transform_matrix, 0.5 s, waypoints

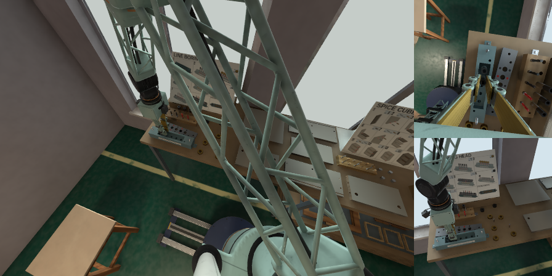R 446 634 83, 0 0 -100, 100 1 0, 17. Base. Camera 46 233 781, 51 18 -84, 33 -94 0
matrix: -0.011 1.000 -0.002 0.446 1.000 0.011 -0.004 0.634 -0.004 -0.002 -1.000 0.083; gripper: 0.017
base: 0.000 0.000 0.000

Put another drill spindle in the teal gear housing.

matrix: -0.011 1.000 0.000 0.446 1.000 0.011 -0.002 0.634 -0.002 0.000 -1.000 0.080; gripper: 0.030
